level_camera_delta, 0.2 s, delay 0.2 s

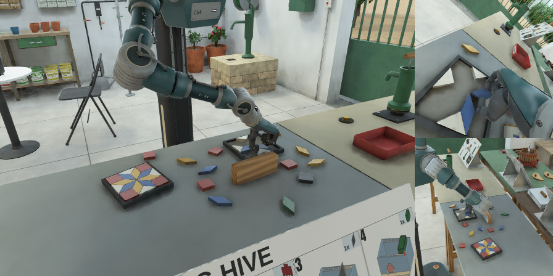R 176 497 904, -1 100 2, 89 0 45, 13, tips 17 27 107, 17 66 108, 6 45 62, -10 42 56, -22 42 51. Base. Camera 1312, -1 45 89, 100 3 0

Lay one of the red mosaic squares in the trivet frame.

R499502499499500500504t500497500i500504500m500498507r500498504l500499503 B500500500
